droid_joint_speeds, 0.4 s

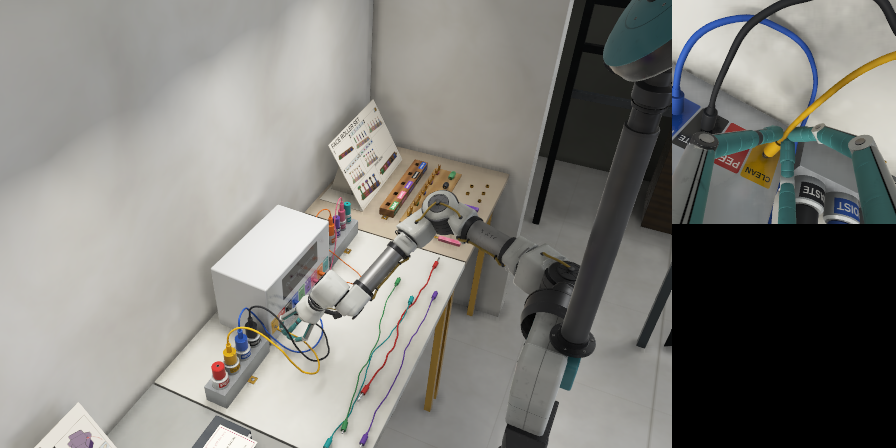R joints 93 27 -121 96 54 -55 -2, 725 -86 920, 50 -1 -87, 1 100 0, 4, tips 0 -7 201, 6 7 200, -4 7 200. Torso joints 429. Base. Camera -9 978 2341, 37 -69 -62, -88 -47 0

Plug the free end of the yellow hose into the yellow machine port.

[-0.02, -0.05, 0.01, -0.13, 0.07, 0.04, -0.09, 0.99, 0.000, -0.042, 0.013, 0.000, 0.000, 0.000, -0.013, 0.005, 0.000, 0.000, -0.001, 0.000, -0.002]
